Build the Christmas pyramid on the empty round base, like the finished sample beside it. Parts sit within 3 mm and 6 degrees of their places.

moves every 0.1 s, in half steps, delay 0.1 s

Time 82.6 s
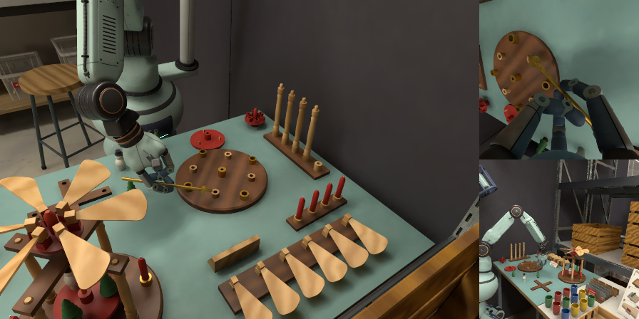C538 R464635401542591505410542491016t500528601i510504646m491505647e434513456

R519456511496500538500
R521462513496502538500
R525466516498502538500
R527470518498500538500
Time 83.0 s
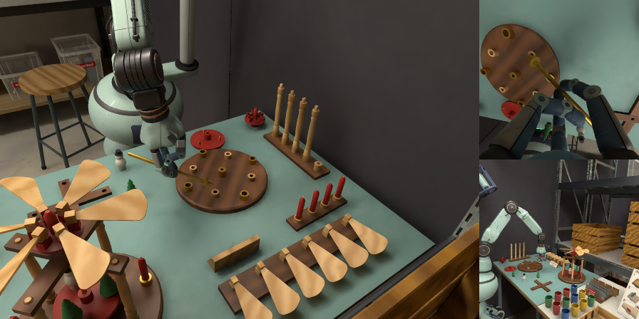C538 R468626403516599502402516490016t500528601i510504646m491504647e439507466

R529474520496500538500
R531478520496502538500
R531480520496502538500
R531480520496502538500
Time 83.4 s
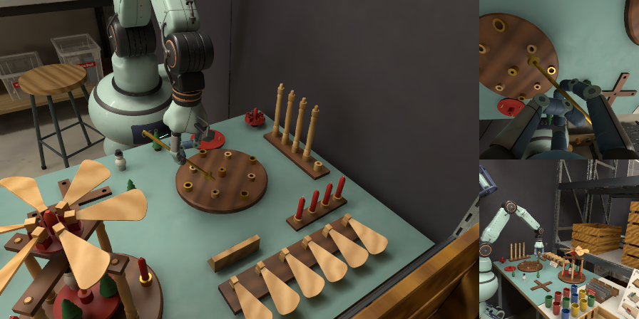C538 R473621408488599499401488490016t500528601i510504646m491504647e446507470

R531480522496502538500
R533480522496502538500
R533484522496500538500
R535488524498500538500
